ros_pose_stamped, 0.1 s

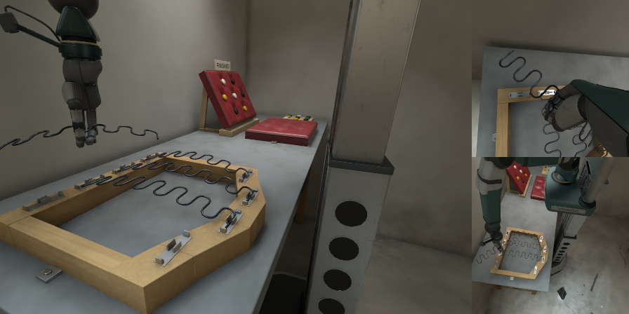R 395 328 962, -38 47 -80, 53 -60 -60, 0, tips 17 49 119, 21 66 125, 4 59 124. Base. Camera -11 629 1072, 31 -89 -32, -94 -34 2
pose: {position: {x: 0.3953, y: 0.3278, z: 0.9622}, orientation: {x: -0.888, y: -0.334, z: 0.102, w: 0.301}}
gripper: {position: 0.0000}
thumb: {thumb_x: 0.0167, thumb_y: 0.0487, thumb_z: 0.1191}
index: {index_x: 0.0209, index_y: 0.0662, index_z: 0.1247}
middle: {middle_x: 0.0044, middle_y: 0.0591, middle_z: 0.1243}
base: {forward: 0.0000, left: 0.0000, turn_left: 0.000}

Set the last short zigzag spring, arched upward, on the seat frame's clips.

pose: {position: {x: 0.3604, y: 0.3606, z: 0.9646}, orientation: {x: -0.925, y: -0.203, z: 0.060, w: 0.315}}
thumb: {thumb_x: 0.0173, thumb_y: 0.0622, thumb_z: 0.1116}
index: {index_x: 0.0214, index_y: 0.0638, index_z: 0.1244}
middle: {middle_x: 0.0042, middle_y: 0.0562, middle_z: 0.1235}
